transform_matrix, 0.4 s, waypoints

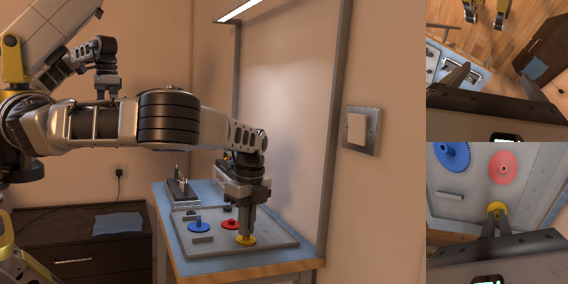R 440 -386 834, 0 0 -100, 100 8 0, 11. L 292 137 1064, 0 0 -100, 0 100 0, 110. Base. Camera -40 -886 1168, 59 79 -18, 80 -59 3
right matrix: -0.084 0.996 0.002 0.440 0.996 0.084 0.001 -0.386 0.001 0.002 -1.000 0.834; gripper: 0.011
left matrix: -1.000 -0.002 0.000 0.292 -0.002 1.000 0.000 0.137 0.000 0.000 -1.000 1.064; gripper: 0.110
base: 0.000 0.000 0.000

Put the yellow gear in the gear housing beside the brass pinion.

right matrix: -0.080 0.997 0.003 0.440 0.997 0.080 0.002 -0.377 0.001 0.003 -1.000 0.884; gripper: 0.000
